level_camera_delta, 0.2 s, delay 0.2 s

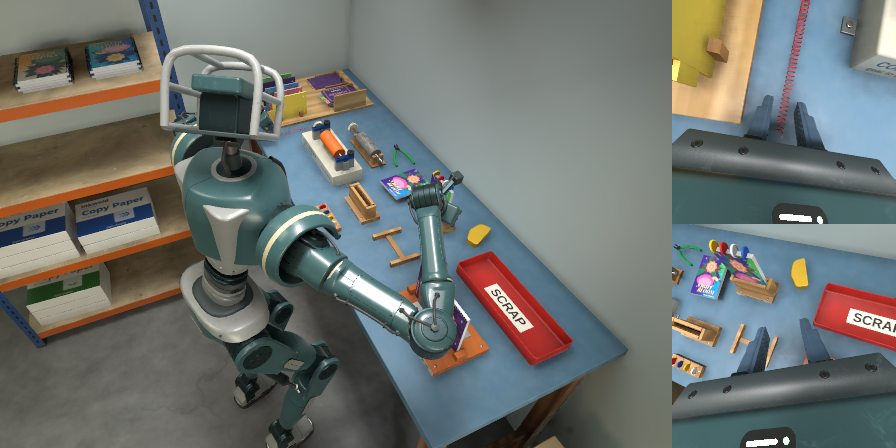R 282 841 873, 38 76 53, 81 1 -59, 41. L -239 1053 1580, 49 85 21, 39 0 -92, 29. Base. Camera 1898, 0 71 71, 100 0 0

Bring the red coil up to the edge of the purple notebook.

R500500500 L498510497500501500500 B500500500
